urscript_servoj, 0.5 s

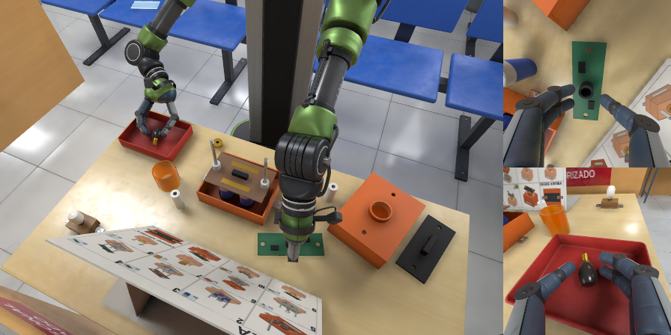R joints 45 -12 61 69 -82 -22, 402 -256 35, 87 14 -47, 16 -99 0, 34, tips 0 -26 145, 12 26 147, -12 25 147. L joints -6 23 44 -19 -34 -149, 620 182 45, -7 -2 -100, 97 21 -7, 35, tips 0 26 145, 12 -26 147, -12 -25 147. Torso joints 806. Base. Camera 888 181 693, -54 -17 -82, -27 96 -2
servoj([0.7846, -0.2075, 1.0607, 1.2094, -1.4257, -0.3911]) # right
rq_move(186) # right
set_thumb([0.000, -0.026, 0.145]) # right
set_index([0.012, 0.026, 0.147]) # right
set_middle([-0.012, 0.025, 0.147]) # right
servoj([-0.1039, 0.4073, 0.7751, -0.3326, -0.5991, -2.6002]) # left
rq_move(185) # left
set_thumb([0.000, 0.026, 0.145]) # left
set_index([0.012, -0.026, 0.147]) # left
set_middle([-0.012, -0.025, 0.147]) # left
set_torso([0.806])
set_base([0.000, 0.000, 0.0000])

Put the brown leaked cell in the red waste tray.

servoj([0.7831, -0.2067, 1.0597, 1.2100, -1.4242, -0.3905]) # right
set_thumb([0.000, -0.025, 0.145]) # right
set_index([0.012, 0.025, 0.146]) # right
servoj([-0.2223, 0.1851, 1.5135, -0.2010, -1.0905, -2.7992]) # left
rq_move(184) # left
set_thumb([0.000, 0.027, 0.146]) # left
set_index([0.012, -0.026, 0.146]) # left
set_middle([-0.012, -0.026, 0.147]) # left
set_base([0.000, 0.000, 0.0001])
